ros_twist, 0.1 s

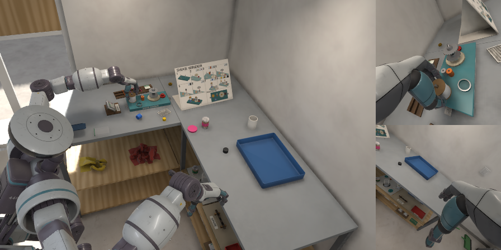R 661 -496 315, 0 0 -100, 100 0 0, 119, tips 21 -14 152, 30 130 154, 6 130 155. L 767 673 75, 1 -1 -100, -87 -50 0, 55, tips 22 -20 153, 34 -96 155, 9 -95 154. Base. Camera 212 -1084 1387, 38 65 -66, 88 -48 4

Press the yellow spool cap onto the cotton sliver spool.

right_twist: {linear: {x: 0.000, y: 0.000, z: 0.000}, angular: {x: 0.00, y: 0.00, z: 0.00}}
right_gripper: {position: 0.119}
right_thumb: {thumb_x: 0.000, thumb_y: 0.000, thumb_z: 0.000}
right_index: {index_x: 0.000, index_y: 0.000, index_z: 0.000}
right_middle: {middle_x: 0.000, middle_y: 0.000, middle_z: 0.000}
left_twist: {linear: {x: 0.002, y: 0.000, z: 0.053}, angular: {x: 0.00, y: 0.00, z: 0.00}}
left_gripper: {position: 0.055}
left_thumb: {thumb_x: 0.000, thumb_y: 0.000, thumb_z: 0.000}
left_index: {index_x: 0.000, index_y: 0.000, index_z: 0.000}
left_middle: {middle_x: 0.000, middle_y: 0.000, middle_z: 0.000}
cmd_vel: {linear: {x: 0.000, y: 0.000}, angular: {z: 0.00}}
